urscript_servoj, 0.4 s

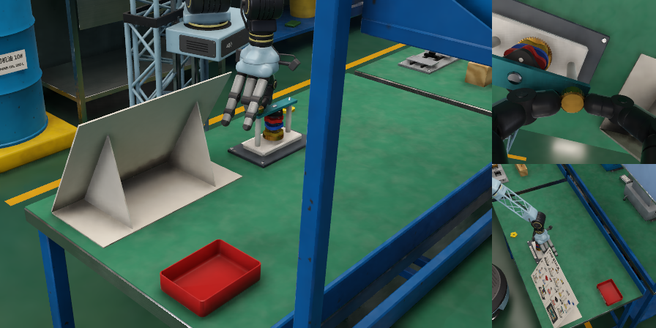R joints 45 29 -3 105 0 45 41, 496 -478 977, 0 -3 -100, 3 -100 3, 21, tips 0 -25 158, 30 123 158, 0 20 159, -30 119 162. Torso joints 485. Base. Camera 1173 -1846 1640, -41 78 -47, 88 47 2
servoj([0.7857, 0.5043, -0.0486, 1.8301, 0.0055, 0.7875, 0.7137])
rq_move(219)
set_thumb([0.000, -0.025, 0.158])
set_index([0.030, 0.123, 0.158])
set_middle([0.000, 0.020, 0.159])
set_ring([-0.030, 0.119, 0.162])
set_torso([0.485])
set_base([0.000, 0.000, 0.0000])

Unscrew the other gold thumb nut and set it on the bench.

servoj([0.9151, 0.5055, 0.1098, 1.8316, -0.0845, 0.7810, 0.1803])
rq_move(248)
set_thumb([0.000, -0.015, 0.153])
set_index([0.030, 0.111, 0.168])
set_middle([0.000, 0.006, 0.153])
set_ring([-0.030, 0.109, 0.169])
set_base([0.000, 0.000, -0.0001])
